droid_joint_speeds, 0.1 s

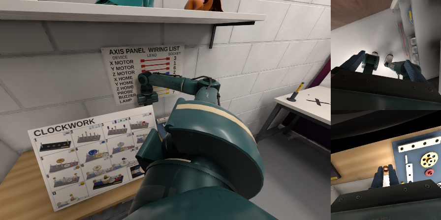R joints 123 99 -122 91 85 -90 43, 323 -594 906, 0 0 -100, -77 -64 -1, 15. L joints 4 27 -48 115 18 -90 60, 291 112 665, 11 -5 -99, 13 -99 7, 110. Torso joints 365. Base. Head -72 34. Camera 55 -86 1311, 25 -78 -57, -95 -31 0

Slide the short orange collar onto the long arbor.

[0.00, 0.04, 0.01, -0.01, -0.01, 0.00, -0.04, 1.00, -0.01, -0.01, -0.02, 0.03, -0.04, -0.03, 0.03, 0.00, 0.000, 0.158, 0.127, 0.00, 0.00, 0.00]
